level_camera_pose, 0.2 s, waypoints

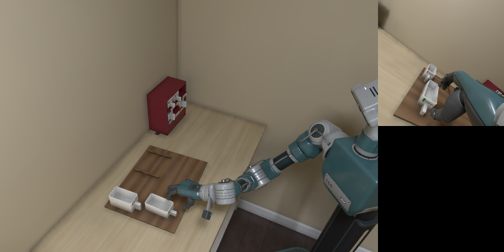R -23 934 674, -39 91 16, -82 -42 38, 56, tips 15 11 125, 24 82 125, 6 82 125, -10 40 66, -21 39 60. Base. Camera 1050, 2 63 78, 100 -2 0
R494734419461591516418458538056t500500500i500500500m500500500r500500500l500500500 B500500500

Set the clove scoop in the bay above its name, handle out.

R494736419462591516417459538056m500499500r500500499
